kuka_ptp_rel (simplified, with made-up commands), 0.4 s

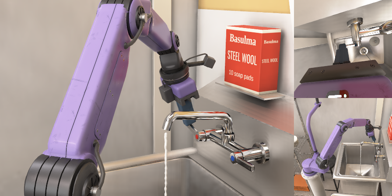R joints 11 -58 41 70 -13 50 -124, 528 348 1054, 36 13 -92, 0 -99 -14, 0. Camera 41 -516 1361, 38 89 -25, 92 -40 -1

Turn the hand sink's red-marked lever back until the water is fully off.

PTP_REL {A1 0.01, A2 -0.30, A3 1.43, A4 0.80, A5 -0.60, A6 -2.38, A7 1.20}
GRIP(0.1)
